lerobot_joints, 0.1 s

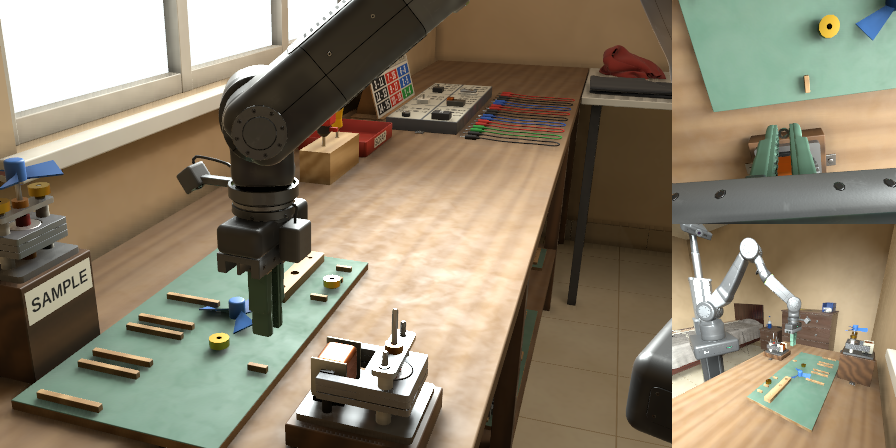R joints -45 48 82 0 50 27, 482 329 103, 0 0 -100, 30 -95 0, 11. Torso joints 491. Base. Camera -18 809 466, 61 -72 -35, -76 -65 0
{"j1.pos": -44.9, "j2.pos": 47.8, "j3.pos": 82.3, "j4.pos": 0.0, "j5.pos": 49.5, "j6.pos": 27.4, "grip.pos": 10, "t1.pos": 491.2, "forward.pos": 0.0, "left.pos": 0.0, "turn_left.pos": 0.0}

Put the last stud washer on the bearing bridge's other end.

{"j1.pos": -46.4, "j2.pos": 41.6, "j3.pos": 91.2, "j4.pos": 0.0, "j5.pos": 46.9, "j6.pos": 28.0, "grip.pos": 9, "t1.pos": 491.2, "forward.pos": 0.1, "left.pos": 0.2, "turn_left.pos": 0.0}
